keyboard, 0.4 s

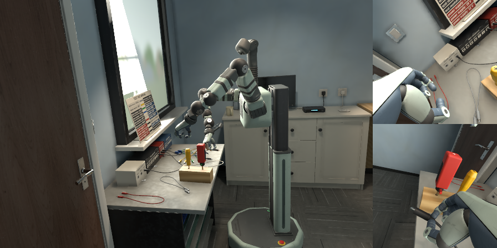R 120 606 1613, 37 86 -34, -68 0 -74, 0, tips 14 30 90, 16 45 92, 5 37 54, -8 36 48. L -51 434 1371, 4 98 17, 97 0 -23, 10, tips 15 -24 90, 14 -55 91, 5 -37 62, -8 -34 56. Base. Camera 739, -2 25 97, 100 8 0

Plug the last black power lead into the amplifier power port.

L> x1
